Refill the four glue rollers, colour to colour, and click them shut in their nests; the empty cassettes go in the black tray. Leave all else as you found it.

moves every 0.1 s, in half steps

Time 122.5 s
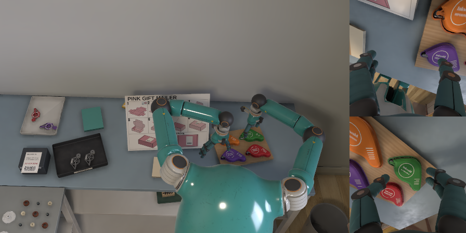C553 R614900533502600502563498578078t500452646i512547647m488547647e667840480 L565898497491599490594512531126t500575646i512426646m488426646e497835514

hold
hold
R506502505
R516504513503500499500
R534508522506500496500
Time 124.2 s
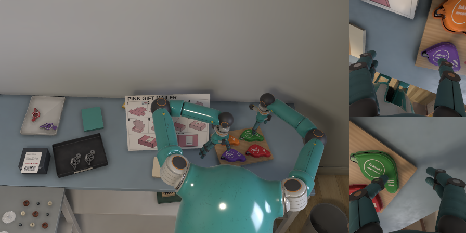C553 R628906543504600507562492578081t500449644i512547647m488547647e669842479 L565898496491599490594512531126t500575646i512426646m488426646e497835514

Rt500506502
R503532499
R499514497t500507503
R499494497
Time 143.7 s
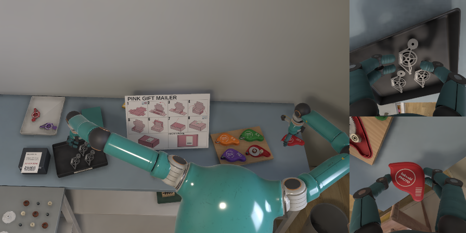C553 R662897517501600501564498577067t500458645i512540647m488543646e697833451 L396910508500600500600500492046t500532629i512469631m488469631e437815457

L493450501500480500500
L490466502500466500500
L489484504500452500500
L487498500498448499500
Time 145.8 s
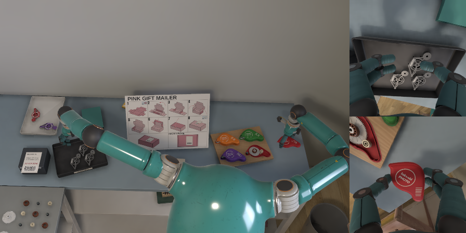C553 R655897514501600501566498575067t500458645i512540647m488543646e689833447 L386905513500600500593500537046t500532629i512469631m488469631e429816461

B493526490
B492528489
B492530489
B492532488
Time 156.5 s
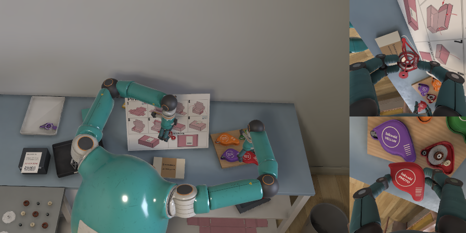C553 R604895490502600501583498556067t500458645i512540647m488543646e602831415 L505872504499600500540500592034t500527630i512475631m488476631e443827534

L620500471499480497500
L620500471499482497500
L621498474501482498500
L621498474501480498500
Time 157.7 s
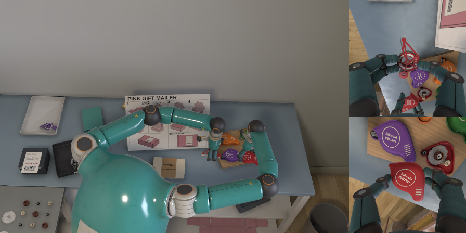C553 R604895490502600501583498556067t500458645i512540647m488543646e602831415 L559896491499600500511500599034t500527630i512475631m488476631e486836503

L500546500
L500522500
hold
L500500500
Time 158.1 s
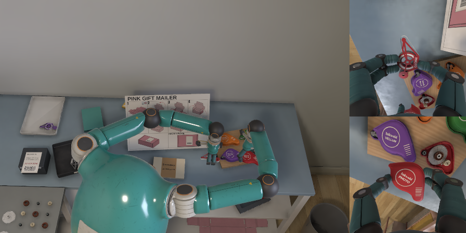C553 R604895490502600501583498556067t500458645i512540647m488543646e602831415 L559903491500600500511500599034t500527630i512475631m488476631e486839502

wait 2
B500498501
B501496502
B503492503
B504489504
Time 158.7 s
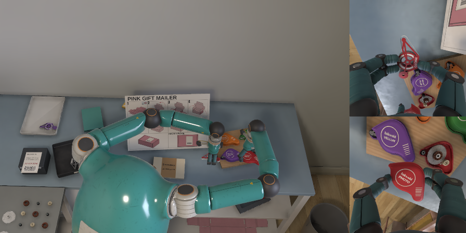C553 R605895491502600501582498557067t500458645i512540647m488543646e604831415 L560903491500600500510500599034t500527630i512475631m488476631e487839502

B505485506
B506482507
B507479509
B507477510
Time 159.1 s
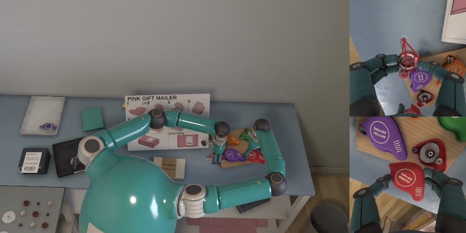C553 R611895492502600501581498559067t500458645i512540647m488543646e612831417 L567903492500600500508500600034t500527630i512475631m488476631e493839501

B508474511
B509472512
B510469513
B511467513
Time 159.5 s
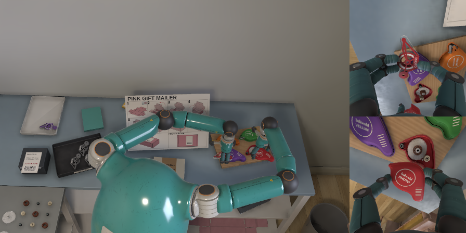C553 R621895496502600501579498561067t500458645i512540647m488543646e624831420 L577903494500600500505500600034t500527630i512475631m488476631e503839500

B512466514
B512464515
B512463515
B512463516
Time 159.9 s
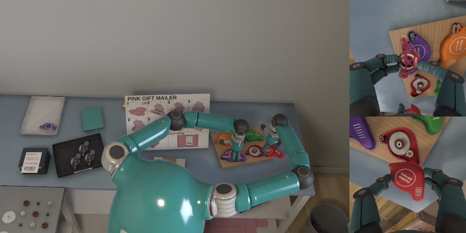C553 R634895500502600501576498565067t500458645i512540647m488543646e640831425 L589903496500600500500500600034t500527630i512475631m488476631e515839499

B513462516
B513462516
B513462516
B512462516
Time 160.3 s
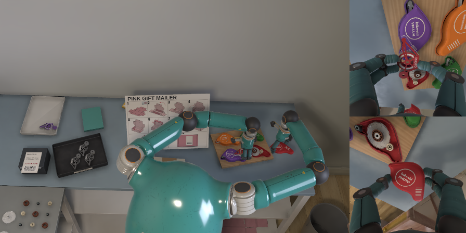C553 R647895506502600501573498569067t500458645i512540647m488543646e657831431 L603903500500600500495500600034t500527630i512475631m488476631e528839499

B512463515
B512464515
B512466514
B511467513
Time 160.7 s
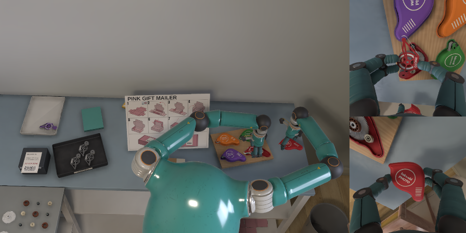C553 R659895511502600501569498572067t500458645i512540647m488543646e673831437 L615903503500600500490500600034t500527630i512475631m488476631e541839499

B510469513
B509472512
B508474511
B508476510
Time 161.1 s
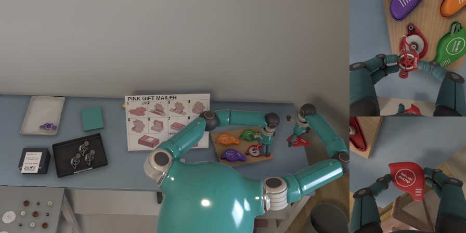C553 R668895516502600501567498574067t500458645i512540647m488543646e685831443 L625903506500600500487500599034t500527630i512475631m488476631e551839500

B507479509
B506483507
B504486506
B503489505
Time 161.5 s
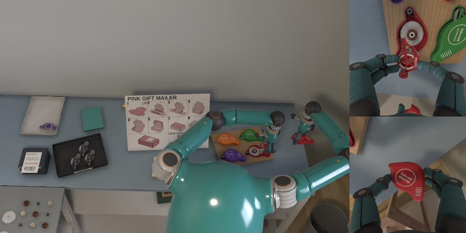C553 R674895520501600501565498576067t500458645i512540647m488543646e693831446 L631903509500600500484500599034t500527630i512475631m488476631e557839500

B503492503
B502495501
hold
hold
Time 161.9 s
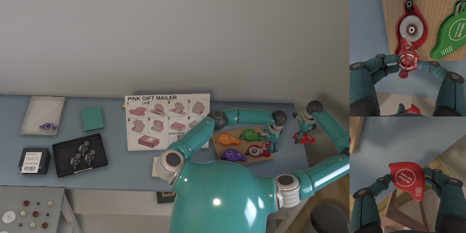C553 R676895520501600501565498576067t500458645i512540647m488543646e695831447 L633903510500600500484500599034t500527630i512475631m488476631e559839501

hold
hold
hold
L487502500
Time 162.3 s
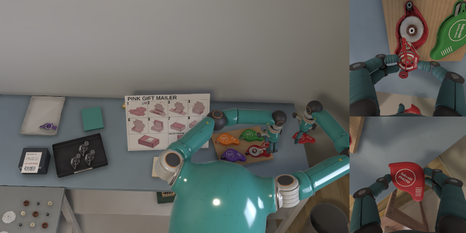C553 R676895520502600501565498576067t500458645i512540647m488543646e695831447 L633903509500600500484500599034t500527630i512475631m488476631e559839501

L471504499
L450508497
L436514494
L445520497i500507497
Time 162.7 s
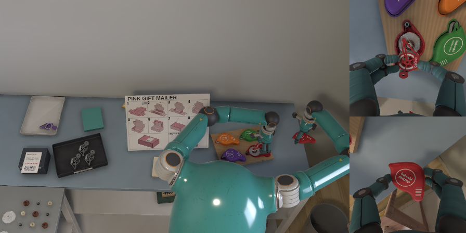C553 R676895520502600501565498576067t500458645i512540647m488543646e695831447 L623905509500600501484500599034t500527630i512475631m488476631e549841508

L467526499
L485524499
L496520500
L500512500
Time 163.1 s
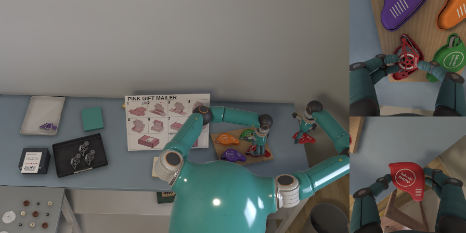C553 R676895520502600501565498576067t500458645i512540647m488543646e695831447 L619910509500600500484500599034t500527630i512475631m488476631e544843510

hold
hold
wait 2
L500504500
L500508500
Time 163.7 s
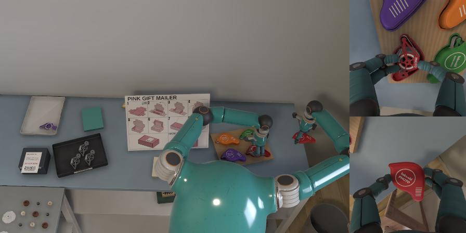C553 R676895520502600501565498576067t500458645i512540647m488543646e695831447 L619910509500600500484500599034t500527630i512475631m488476631e545844510

L500510500
L500500500
hold
hold
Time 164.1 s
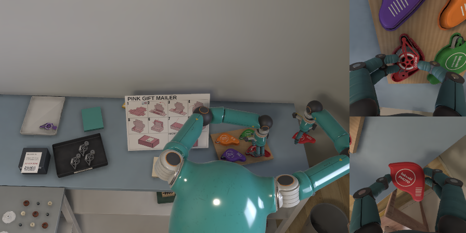C553 R676895520502600501565498576067t500458645i512540647m488543646e695831447 L619911509500600500484500599034t500527630i512475631m488476631e545844510

hold
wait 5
L499502502
hold
L498500499
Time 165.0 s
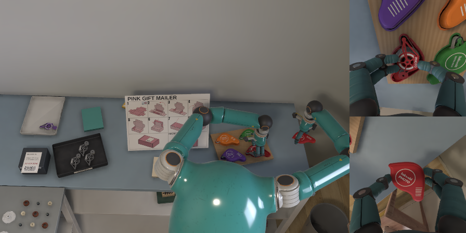C553 R676895520502600501565498576067t500458645i512540647m488543646e695831447 L619911509500600500484500599034t500527630i512475631m488476631e545844510

hold
L499500497
hold
hold
L501500498
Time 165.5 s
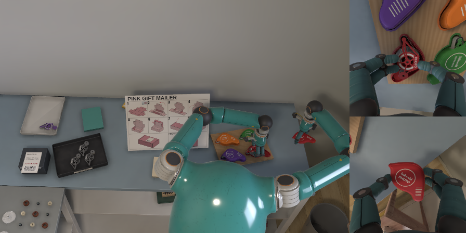C553 R676895520502600501565498576067t500458645i512540647m488543646e695831447 L619911509500600500484500599034t500527630i512475631m488476631e545844510

L503500499
L502500501
L499504502
L497506501
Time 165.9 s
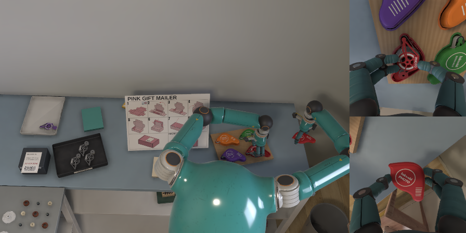C553 R676895520502600501565498576067t500458645i512540647m488543646e695831447 L619911509500600500484500599034t500527630i512475631m488476631e545844510

L498510499
L500510500
hold
L498502499
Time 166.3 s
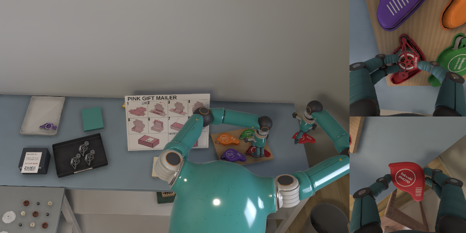C553 R676895520502600501565498576067t500458645i512540647m488543646e695831447 L619913509500600500484500599034t500527630i512475631m488476631e545845510

hold
hold
R496500498 Lt500495498i500505498m500503499
R491500496 Lt500498499i500502499m500501499
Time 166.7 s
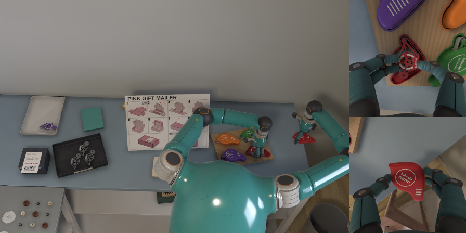C553 R676895520502600501565498576067t500458645i512540647m488543646e695831447 L619913508500600500484500599034t500527630i512476630m488476631e545845510

R483500494 Lt500501500i500499500m500499500
R474502489 L500498500t500502500i500498500m500498500
R465504485 L500488500t500504500i500496500m500496500
R455504482 L500474500t500506500i500494500m500493500
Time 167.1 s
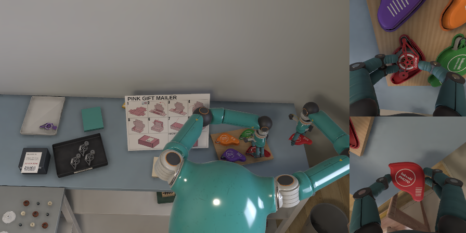C553 R670896518502600502564498576067t500458645i512540647m488543646e695831447 L619912508500600500484500599038t500529630i512474630m488474631e545845510

R446504479 L494454499500502500500t500504500
R440504477499498502500 L483440498500508500500t500502500
R438504476 L456452498498520499500
R437504475 L428472497496534498500t500499500
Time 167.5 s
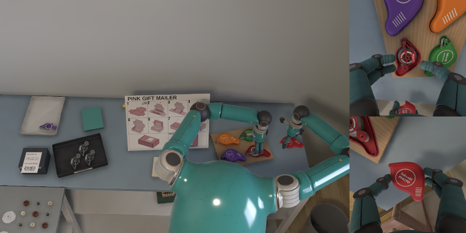C553 R659896514501600501564498577067t500458645i512540647m488543646e695832448 L616902508500600500489500599047t500533630i512469631m488469631e539839513

R435506474 L403488498494544499500
R437504475 L388496495494550499500
R439504474500498500500 L385498493494554499500
R439504474 L384498495496554500500
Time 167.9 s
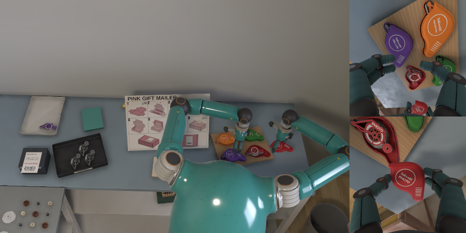C553 R644898507501600502563498577067t500458645i512540647m488543646e693833451 L591899507502600496528504596046t500532630i512469631m488469631e516839519

R445506477 L384498495495554502500
R454504481e487500521 L386498494493554501500
R462504486 L386498494493554501500
R470502489 L386498496494554504500
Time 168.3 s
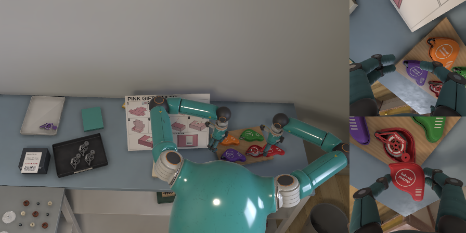C553 R634898503501600502563498577067t500458645i512540647m488543646e691834455 L568899506500600492560506579046t500532630i512469631m488469631e492838518

R479502492 L386498494494554504500
R489500495 L388498495495552502500
L399498496496548503500
R498500499 L415498495496540504500e432478466
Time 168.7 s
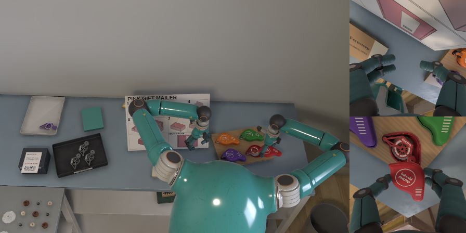C553 R630899501501600501563498577067t500458645i512540647m488543646e690835457 L540898505494599490588510546046t500532630i512469631m488469631e470835511

L441498497496528503500
L464500500499518502500
L485500499499510502500
L496500500
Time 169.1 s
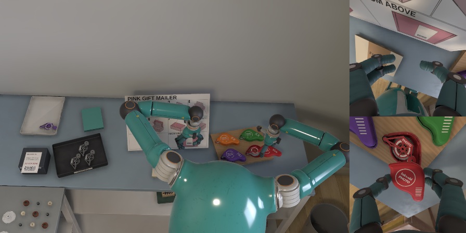C553 R630899501501600501563498577067t500458645i512540647m488543646e690835457 L531898504491599490594512531046t500532630i512469631m488469631e462832507

hold
hold
R489506508 Lt500503503i500495506m500495506
R476510517501500503500 Lt500507510i500490515m500491514
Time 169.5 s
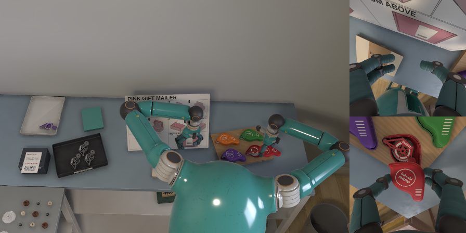C553 R628900503501600501563499577067t500458645i512540647m488543646e689835458 L531898504491599490594512531050t500534631i512466634m488466634e463832507

R459518528499500506500 Lt500520515i500483514m500483514
R450526537501500507500 Lt500526512i500475509m500475509
R461534528 Lt500528506i500476504m500476504
R482536513501500503500 Lt500521502i500476501m500477501
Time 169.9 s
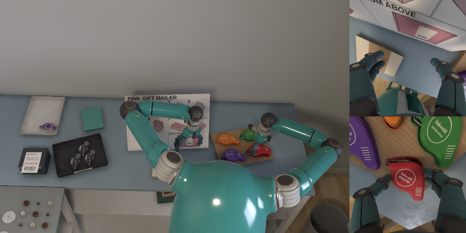C553 R620906509497600501563501577067t500458645i512540647m488543646e683841465 L531898505491599490594512531107t500563646i512438647m488438647e463833507

R496530504 Lt500513501
R499522502 Lt500508500i500491500m500491500
R498512499 Lt500505499i500497500
Lm500499500
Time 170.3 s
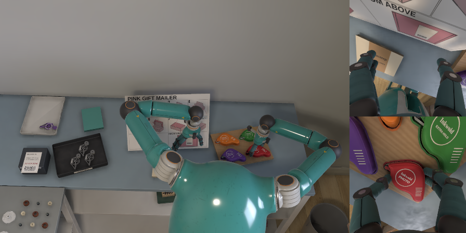C553 R619909509496600502563501577067t500458645i512540647m488544646e683843466 L531898504491599490594512531126t500574646i512426647m488426647e463832507

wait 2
Rt500506499i500495499m500496500
Rt500499500i500499500m500499500
Rt500498500i500501500m500502500
Rt500498500i500503500m500503500
Rt500497500i500504500m500504500
Rt500496500i500506500m500505500
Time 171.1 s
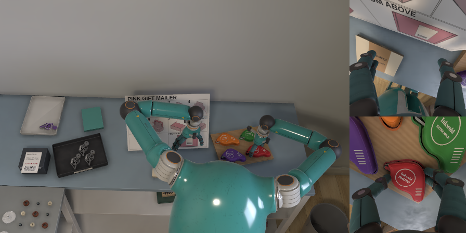C553 R619910509496600502563501577072t500455645i512543647m488546646e683843466 L531898504491599490594512531126t500575645i512426647m488426647e463833507

Rm500505500
Ri500503500m500505501
R502494501
R502480501
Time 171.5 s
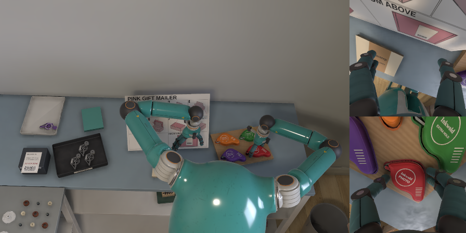C553 R619909509496600502563501577080t500452645i512547647m488551647e683843465 L531898504491599490594512531126t500575645i512426647m488426647e463833507

R508472506501500498500m500498500
R521474517504500493500m500496500
R539482529507500490500
R554488536511500488500
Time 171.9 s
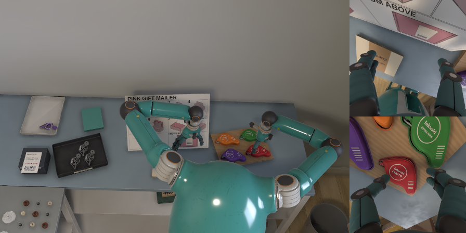C553 R624904513501600505563496577079t500452645i512547647m488548647e684840465 L531898505491599490594512531126t500575645i512426647m488426647e463832507

R550496534509500487500
R531506522504500491500m500499500
R515516510503500495500
R506522505
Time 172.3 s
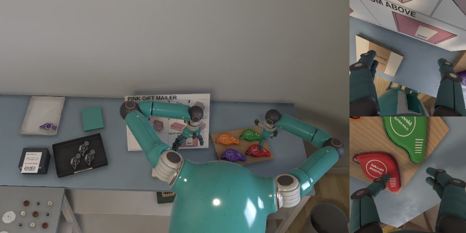C553 R632904518508599509563488577079t500451645i512547647m488548647e684839464 L531898505491599490594512531126t500575645i512426647m488426647e463832507

R504526504
R504534504
R504540504t500502501
R504544502e499514502
